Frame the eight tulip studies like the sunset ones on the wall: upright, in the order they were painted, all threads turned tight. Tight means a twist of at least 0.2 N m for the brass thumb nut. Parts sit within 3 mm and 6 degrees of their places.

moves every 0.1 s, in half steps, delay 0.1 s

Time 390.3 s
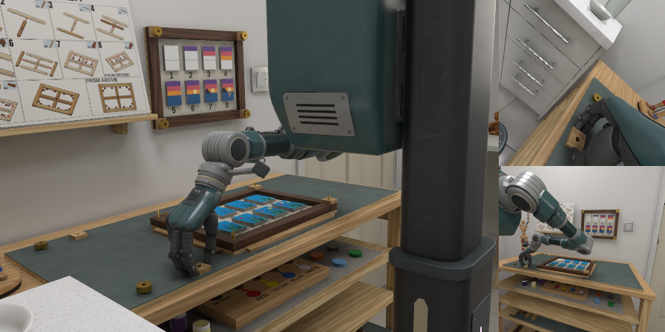C511 R476584444500600500437500422026t515525624i523566625m507566625r490540564l479540558e547538522

R504476502t501512498l500500498
R512462513r500500497l500500498
R526448533500504500500
R542442554500506500500t501512497r500501497l500501498e558448542
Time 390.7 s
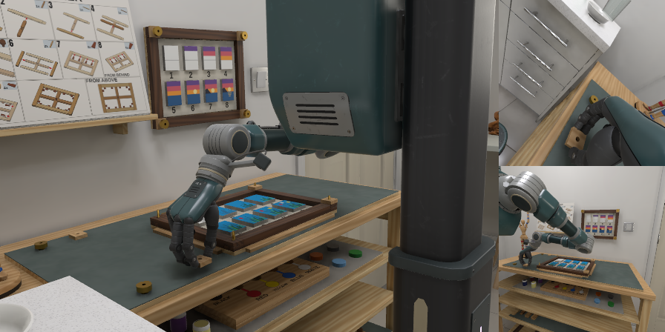C511 R477579446499600500437500422025t515525625i524566625m507566625r490540561l479540555e547536524

R549450568500508500500
R552472571500508500500r500501498l500501498
R545494559499506498500
R534508540499504498500
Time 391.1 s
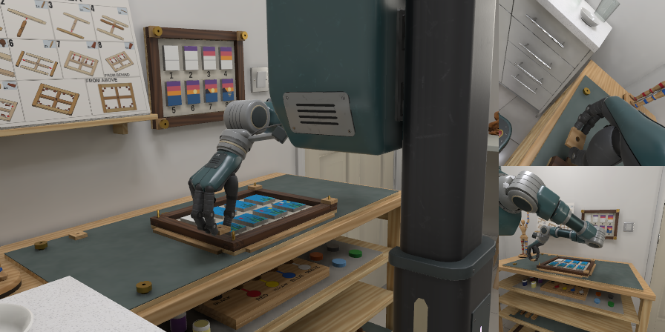C511 R486570459499600500433499425025t515525624i524566625m507566625r490541558l478541553e563526531

R518510521502502499500m500495498r500501499l500501499
R506506508
hold
Rr499501499l500500499
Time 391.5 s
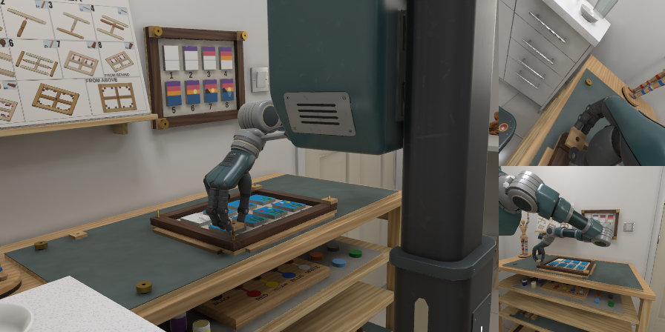C511 R491571465500600500432500427025t515525624i524566625m507566625r490542557l478542552e571523532

hold
R500500497500502500500
R499502498499504498500
R499504498
R499504498
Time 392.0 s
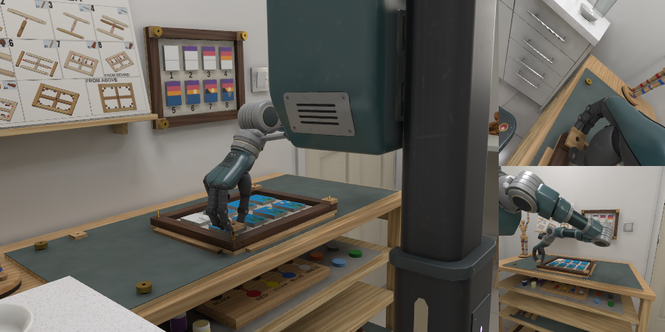C511 R491571465500600500431500428025t515525624i524566625m507566625r490543556l478542551e572523532

R500506497
R500510497500502500500
R500514497
R500518497
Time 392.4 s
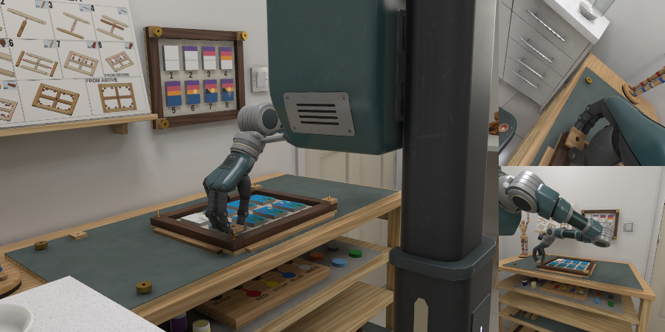C511 R491573465500600499430500428025t515525624i524566625m507566625r490543556l478542551e572524532

R500518497
R500516497
R500512497
hold
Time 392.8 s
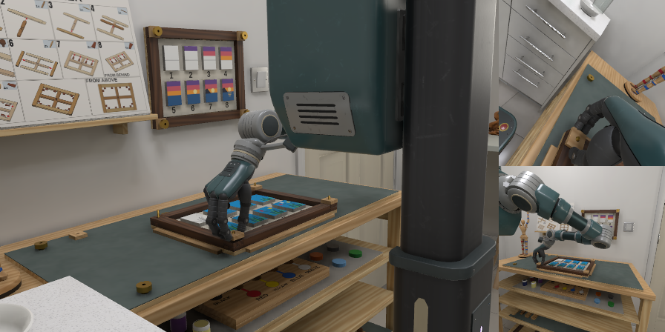C511 R491576465500600499430500429025t515525624i524566625m507566625r490543556l478542551e572525531

hold
hold
Rt501506499i500497500m500497500
Rt500501500i500499500m500499500
Rt500499500i500501500m500501500
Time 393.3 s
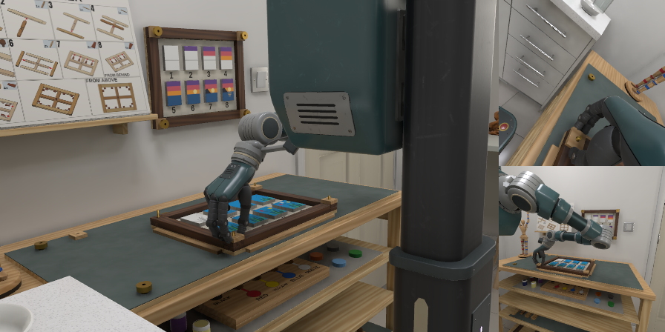C511 R491577465500600499430500428026t515525624i524566625m507566625r490543556l478542551e572526531

Rt500498500i500501500m500502500
Rt500498500i500502500
Rt500497500i500503500m500503500
Rt500494500i500506500m500505500r500499504l501499503
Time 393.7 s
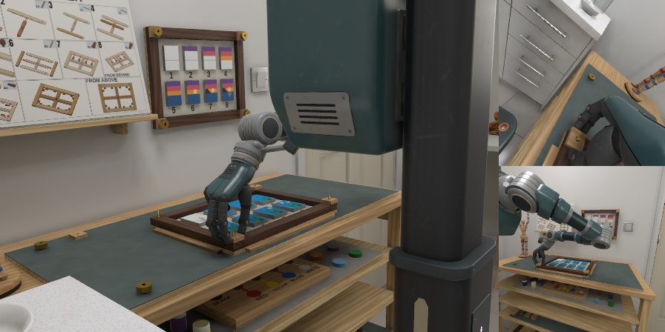C511 R491577465500600499430500428030t515523625i524568626m507568625r490543556l478542551e572526531

Rm500505500
Rt500495500r501497504l501498506
Rr500499505
R500496497i500501500m499501500r500499505l500500503
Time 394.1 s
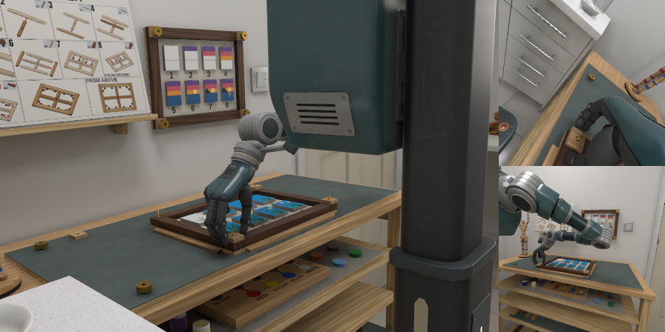C511 R491577465500600499430500428040t515518625i524574626m507574625r490541560l478540555e572526531

R500486497t500500499r500501503l500500502
R492478499500502500500t500502500r500500502l500500502
R478474504500510500500r500500502
R455478513500522500500t500502500
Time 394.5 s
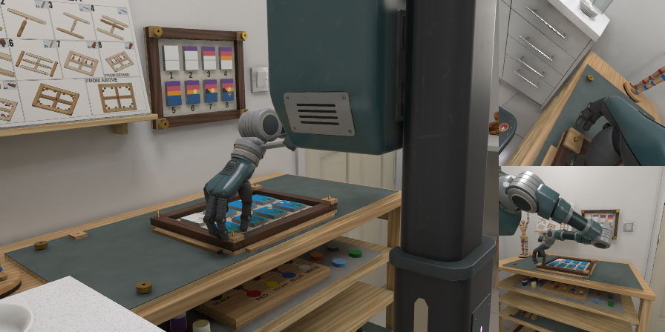C511 R491575466501600499430500429042t515517624i524574626m506575625r490541565l478539559e572525532

R429488522500534500500
R408496530500544500500t500501500
R391500534501552502500
R382500538501558502500
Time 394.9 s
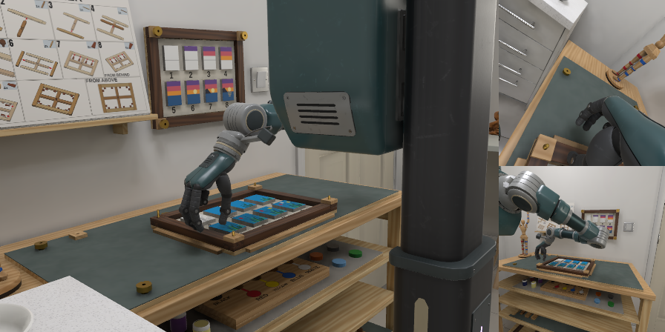C511 R477572470501600499416500446040t515519624i524574626m506575625r490540566l478539559e563527531

R381500540501560502500e416522477
R381498540503560500500
R381498540503558500500
R381498540501558502500
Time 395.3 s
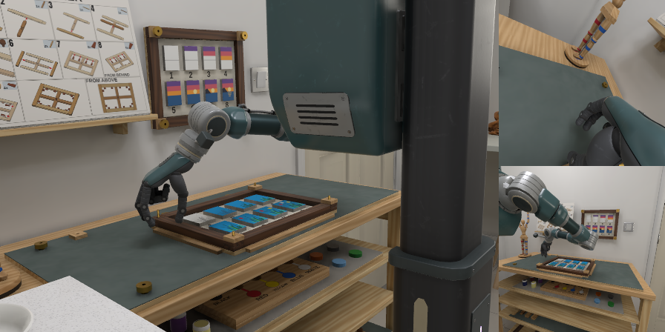C511 R452572479500600499401500486040t515519624i524574626m506575625r490540566l478539559e546532526

R379500541501560502500
R379500541503560500500
R379500538503560500500e394484439
R385504536503556500500
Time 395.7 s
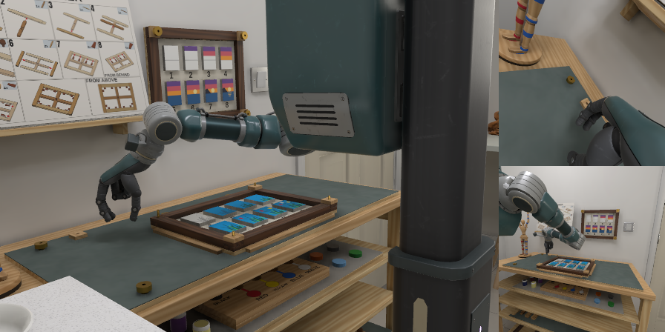C511 R427572488501600499404501528040t515519624i524574626m506575625r490540566l478539559e525534516

R399514534503550500500
R420522526501540502500e423476435
R444520518502528503500e443470455
R469514512504518502500e466476473
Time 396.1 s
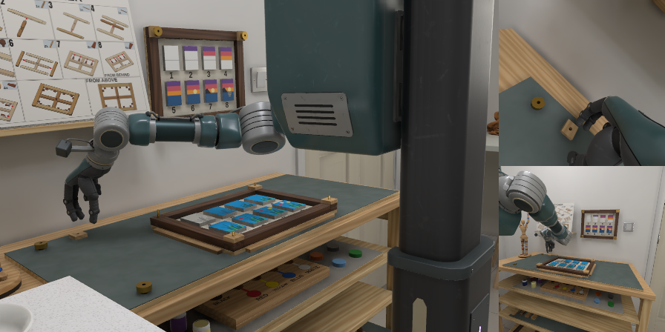C511 R405575495501600499420501560040t515519624i524574626m506575625r490540566l478539559e506529502

R489506505e485488489
hold
hold
hold
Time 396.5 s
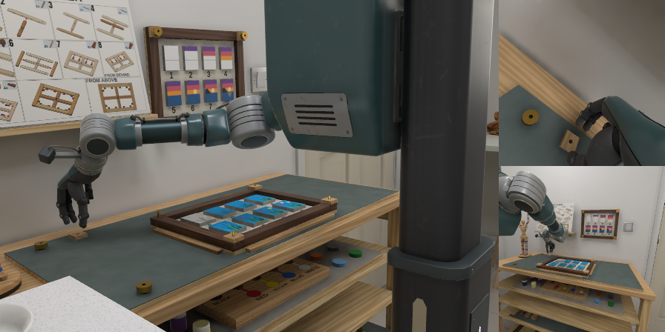C511 R401577497500600500425500566040t515519624i524574626m506575625r490540566l478539559e502526499

R500506500
R500512500e497494500
R502518499e496492501
R500520500e496494498
